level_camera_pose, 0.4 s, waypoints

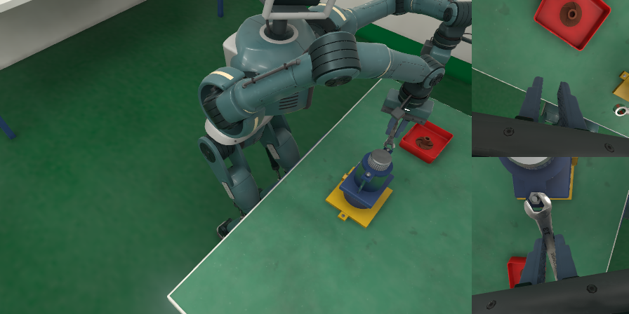R 447 711 638, 1 100 0, -88 1 48, 13. L 585 678 830, 0 100 0, -44 0 -90, 21. Base. Camera 912, 0 79 61, 100 0 0
R612678410501600500412501548013 L646669458500600500456500410021 B500500500

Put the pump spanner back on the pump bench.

R599668406501600500401501514000
